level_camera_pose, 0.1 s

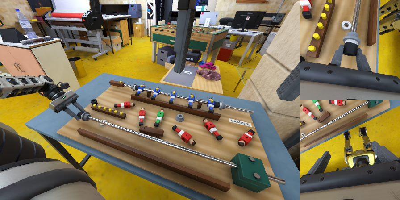R 96 65 134, 0 100 0, 84 0 -54, 110. L -343 419 400, 66 71 -25, -35 0 -94, 33. Base. Head 33 39. Camera 482, 0 63 78, 100 0 0
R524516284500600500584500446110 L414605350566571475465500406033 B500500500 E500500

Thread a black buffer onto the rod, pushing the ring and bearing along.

L424605346567570474464500407023 E500499
